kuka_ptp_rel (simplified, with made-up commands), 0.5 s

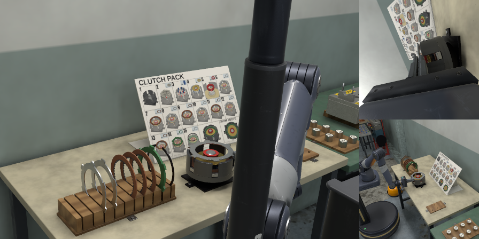R joints 57 61 100 126 79 -74, 490 -339 106, 100 -8 1, 1 1 -100, 2. Torso joints 494. Base. Camera -461 567 749, 75 -54 -38, -56 -82 5

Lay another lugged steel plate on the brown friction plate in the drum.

PTP_REL {A1 -0.29, A2 1.25, A3 -0.53, A4 0.32, A5 0.08, A6 -0.88}
GRIP(0.0)
